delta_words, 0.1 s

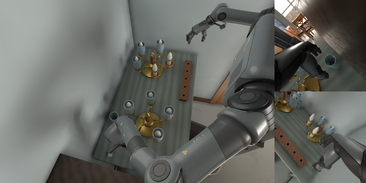R 338 768 847, 0 100 1, -100 0 -3, 76, tips 16 0 124, 28 93 125, 6 93 124, -13 40 66. L -64 864 140, 0 100 1, -92 0 38, 76, tips 16 0 124, 28 -93 125, 6 -93 125, -13 -40 67. Base. Camera 1018, -7 86 51, 100 8 0

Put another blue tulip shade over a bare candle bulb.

R right 0 tipaway 0t500500500i500500500m500499500r500500500 L right 6 down 25 near 19 cw 7 close 1t500500500i500500500m500501500r500500500 B500500500
